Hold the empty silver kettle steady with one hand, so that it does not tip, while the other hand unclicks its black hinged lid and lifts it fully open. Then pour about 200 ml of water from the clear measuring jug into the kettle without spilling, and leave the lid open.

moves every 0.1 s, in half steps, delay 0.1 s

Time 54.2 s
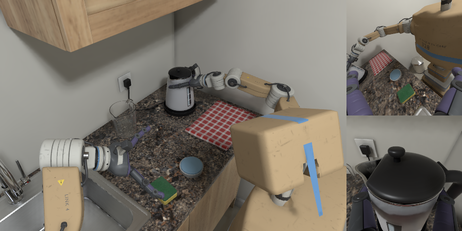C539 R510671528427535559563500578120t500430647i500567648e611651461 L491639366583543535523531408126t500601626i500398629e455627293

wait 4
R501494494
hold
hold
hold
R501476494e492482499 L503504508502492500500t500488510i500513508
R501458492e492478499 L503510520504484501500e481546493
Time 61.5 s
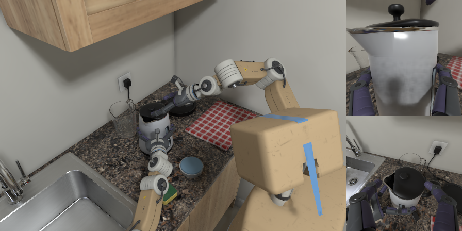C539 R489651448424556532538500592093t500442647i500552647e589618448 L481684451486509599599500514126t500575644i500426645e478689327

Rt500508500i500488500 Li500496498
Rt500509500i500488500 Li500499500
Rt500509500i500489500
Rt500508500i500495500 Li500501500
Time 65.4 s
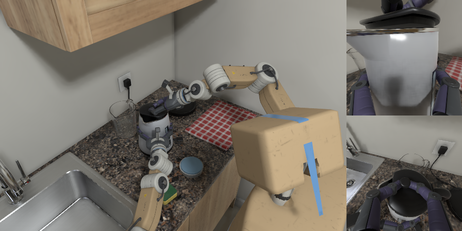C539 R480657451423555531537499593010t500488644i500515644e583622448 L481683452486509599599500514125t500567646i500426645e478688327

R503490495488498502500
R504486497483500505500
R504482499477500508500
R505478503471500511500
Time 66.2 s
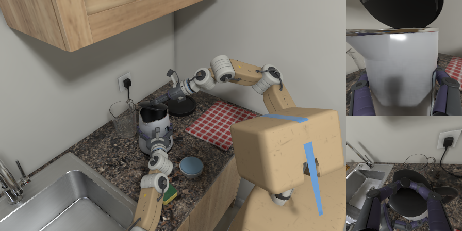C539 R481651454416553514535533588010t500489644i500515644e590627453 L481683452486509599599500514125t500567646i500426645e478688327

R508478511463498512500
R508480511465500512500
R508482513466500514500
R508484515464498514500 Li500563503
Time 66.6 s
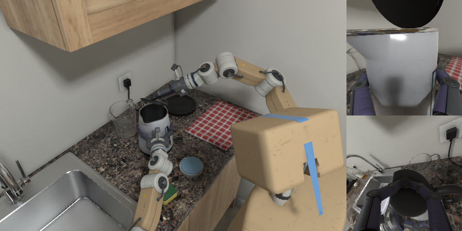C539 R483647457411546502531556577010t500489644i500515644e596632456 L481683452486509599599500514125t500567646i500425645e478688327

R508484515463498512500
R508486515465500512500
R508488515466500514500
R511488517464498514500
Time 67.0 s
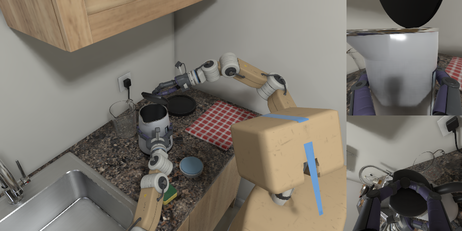C539 R485644462407535491524578558010t500488644i500515644e601640459 L481683452486509599599500514125t500567646i500425645e478688327

R511490519463498512500
R511492517465498512500
R511494517466498514500
R511494517466498514500
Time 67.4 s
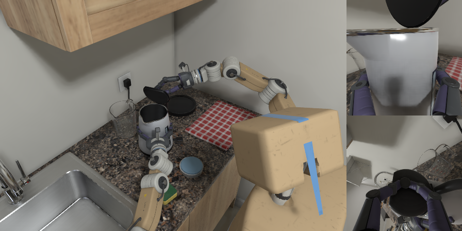C539 R486644466404524484516590539010t500489644i500515644e603645460 L481683452486509599599500514125t500567646i500425645e478688327

R511496517466500514500
R508498515467500511500
R508498511473498510500
R505496507483498507500
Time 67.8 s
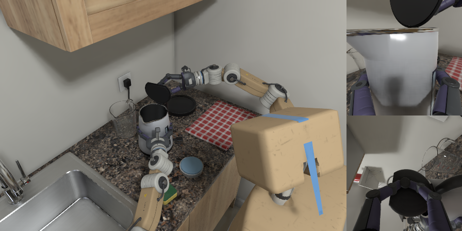C539 R488644471402510481507598516011t500487644i500515644e607653461 L481683452486509599599500514125t500567646i500425645e478688328

hold
R504496497494498501500
hold
R501496496500500500500
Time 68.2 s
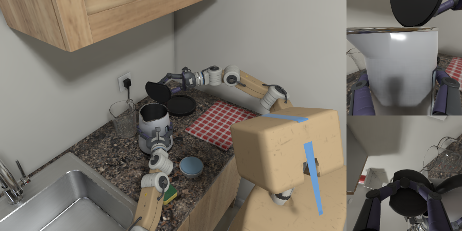C539 R488644471402508480506599514011t500487644i500515644e607654461 L481683452486509599599501514125t500567646i500426645e479688328

hold
L499500494
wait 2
Rt500515493i500477489
Rt500501500i500499500 Lt500455499i500562503
Rt500498500i500502500
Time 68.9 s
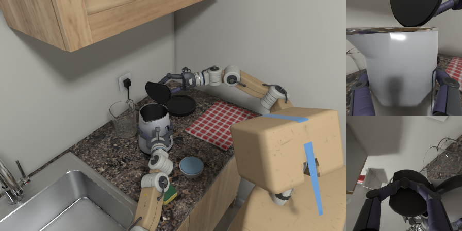C539 R488644471402509481506599516011t500487644i500515644e607654461 L481683452486509599599501514125t500567646i500425645e479688328

Rt500496500i500504500
Rt500490500i500509501
Rt500488500i500511501
Rt500492501i500512502
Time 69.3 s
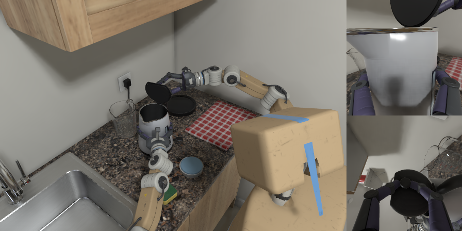C539 R488643471402508480505599515020t500481645i500518645e607654461 L481683452486509599599500514125t500566646i500425645e479688328

Ri500505501
R510498498498498498500t500496501i500504501 Lt500477503i500531507
R531494503i500502500 Lt500501500i500500501
R554490508504500499500t500489500i500509500 Lt500502500i500498500
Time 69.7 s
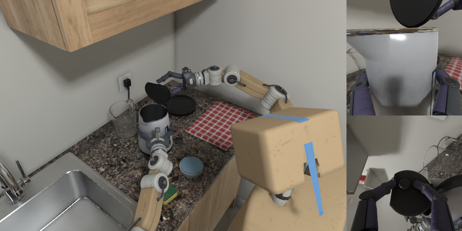C539 R489644472402509480506599514040t500472646i500529646e607654461 L481683452486509599599500514125t500567646i500425645e478688327

R566490510515502496500 Lt500503500i500497499
R568490509525502492500t500491500i500509500 Lt500512497i500493495
R566490506531502491500t500483500i500518500 Lt500514495i500491494
R555496499535504490500t500473500i500528500 Lt500509497i500495497
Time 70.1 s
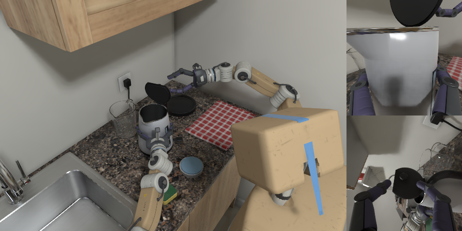C539 R502642474402513482509597523059t500461646i500537646e618652460 L481683452486509599599500514126t500573645i500420643e478688327

R534504486537504490500t500467498i500534498 Li500502501
R514512475537504490500t500472495i500532494 L501496484t500499500
R501518465537504490500t500482495i500520494 L506494461500500502500
R491522459539504490500t500491496 L512488435499502506500i500502501
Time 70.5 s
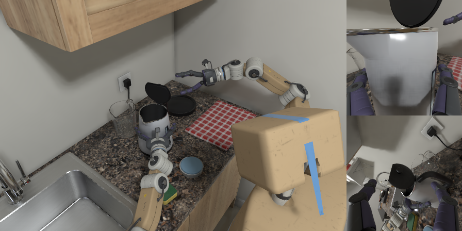C539 R510644473403523490516587547126t500425645i500574645e625650458 L481683451486509599599500514126t500582642i500417641e478689327

R489520457537504490500t500494497 L517482418498504512500i500501501
R489522457537504490500 L520474410493506517500e453498445
R491522459537504490500t500500499i500501499 L523458405485510523500e446474452
R491522459537504490500 L516444406481512523500e448454464
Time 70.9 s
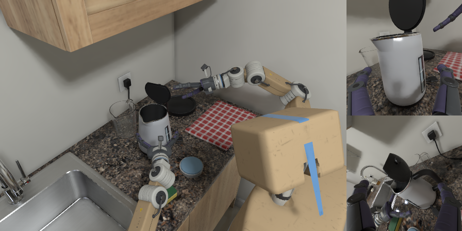C539 R508649465405531501523570568126t500414640i500583641e625648458 L485680436488510599599508511126t500581642i500419642e470692316

R489522459535504490500 L502438409479512524500e458448476
R489522459537504490500 L478438410483510521500e462448478
R489522459537506490500 L452446416491504518500
R489522459535506490500 L437450423497502517500
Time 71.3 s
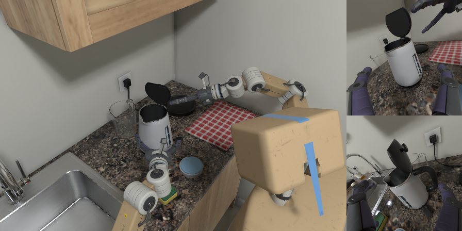C539 R506655458408536513530547583126t500416640i500584641e621647459 L485669416493521598597525502126t500581642i500419643e460683308

R489522457535504490500 L431450424499500516500
R491524459537504490500 L427452422501500516500
R492522461535504490500 L427452424501500516500
R493518467529504493500 L430452428502500514500
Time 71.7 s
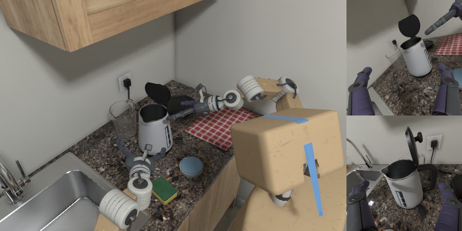C539 R504661450411537526535522591126t500416640i500584641e611643460 L471660401491520597593537501126t500581642i500419643e452675294

R493514471525504494500 L434456431502500514500
R495508481517504495500 L446462440502500512500
R498502490 L456468450502500510500
L471478468501500508500
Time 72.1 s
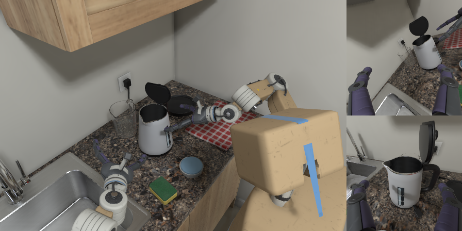C539 R502664444413535534538503592126t500416640i500584641e599638459 L457651387489518598589546502126t500581642i500419643e449671279

L488488486
hold
hold
L502498498
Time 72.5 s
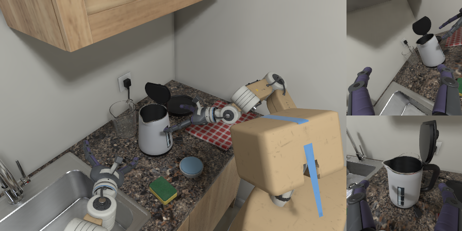C539 R502664444413535535538503592126t500416640i500584641e598638458 L453648382488517598587549502126t500581642i500419643e449670274

hold
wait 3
R493508505502500500500t500498499i500502499
R478518512e495522505
R462524516502500502500
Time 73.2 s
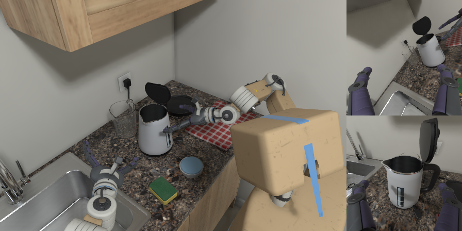C539 R500666445413535535538502592126t500415639i500585640e598639458 L453648382488517598587549502126t500581642i500419643e449670274

R454524517t500505503i500495503
R449526520502500502500
R445522523504500501500t500505503i500495503
R452516520t500503502i500495503
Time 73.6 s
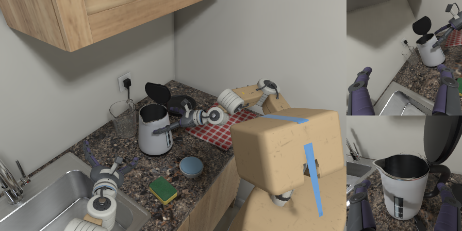C539 R490672450414535536539501592126t500418642i500581642e595645459 L453648383488517598587549502126t500581642i500419643e449670274

R462512514t500503502i500497502
R471510511t500498499i500499500
R477506508t500507503i500486505
R488502504t500501500i500499500
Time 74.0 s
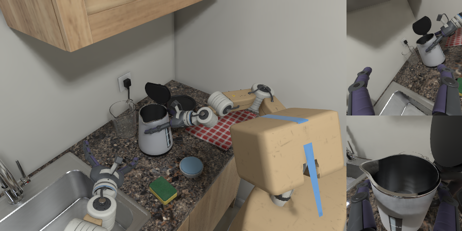C539 R482675454413534537539500592126t500420643i500577644e590650459 L453648382488517598587549502126t500581642i500419643e449670274

Rt500512505i500485505
Rt500498499i500506498
R502496498t500503501i500498500
Rt500503502i500490503
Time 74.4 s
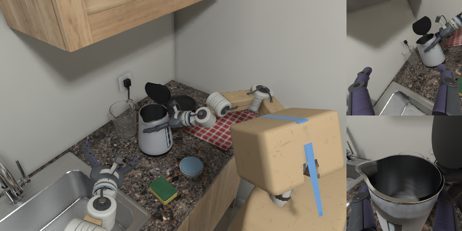C539 R481675454413534536539500592126t500426645i500572647e590651459 L453648382488517598587549502126t500581642i500419643e449670274

Rt500522506i500463504
Rt500537506i500442499
Rt500541504i500436495
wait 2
R502478498
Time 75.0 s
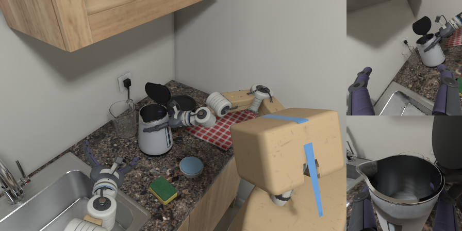C539 R480675454413534536539500592120t500431648i500568647e590651459 L453648383488517598587549502126t500581642i500419643e449670274

R502458498
R505434505
R513426516502502500500
R524440547502506500500
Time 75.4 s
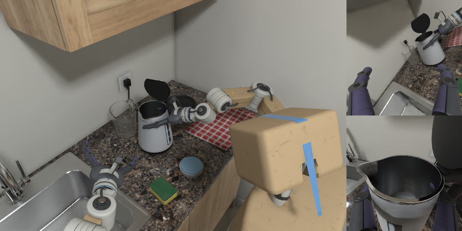C539 R480669455413534536538500592120t500431648i500567647e589648459 L453648383488517598587549502126t500581642i500419643e449670274

R534466576502510500500
R542482597502510500500
R542488597502510500500
R542488599502512500500
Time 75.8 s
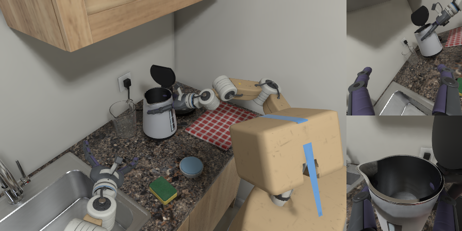C539 R486662469415534540543500590120t500431648i500567647e597646460 L453648383488517598587549502126t500581642i500419643e449670274

R541488595502510500500e535504505
R541490595502510500500e535500501
R541490595502512500500
R541488595502512500500
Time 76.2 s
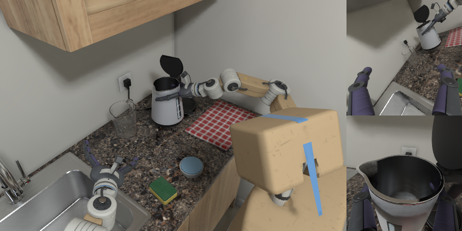C539 R496661493419535547551500586120t500431648i500567647e608647461 L453648383488517598587549502126t500581642i500419643e449670274

R541488595502510500500
R541486595502510500500
R539488593502512500500
R535496581502510500500e492494499
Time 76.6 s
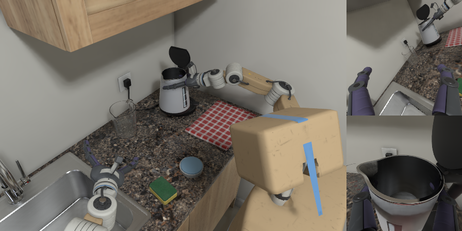C539 R503660512422535552556500583120t500431648i500567647e610648461 L453648383488517598587549502126t500581642i500419643e449670274

R529508566502508500500e494488499 Le500496498
R518518540502506500500e496498499
R508522513e496508501
R502518498502502500500e494504501
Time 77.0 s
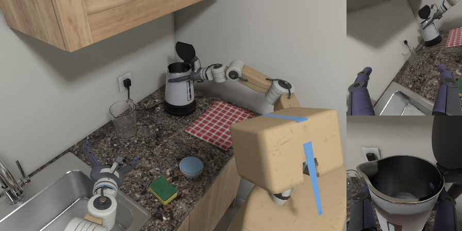C539 R509662528425534557561500580120t500431648i500567647e610647460 L453648383488517598587549502126t500581642i500419643e449669273

hold
R501492494t500539504i500436495
hold
hold
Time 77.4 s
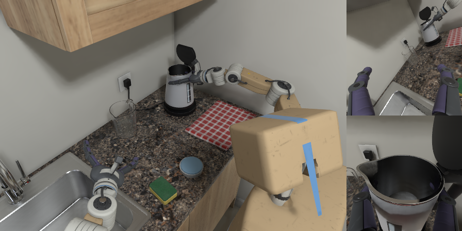C539 R509666528426534557561500579120t500431648i500567647e611647460 L453648383488517598587549502126t500581642i500419643e449669273

R503500493504500499500
R505508493
R505514493504500499500
R503512493
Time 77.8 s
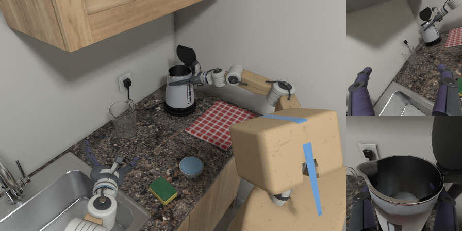C539 R510667528426533558561500579120t500431648i500567647e612648460 L453648383488517598587549502126t500581642i500419643e449669273

R501508494
R501506496
R501500496
hold
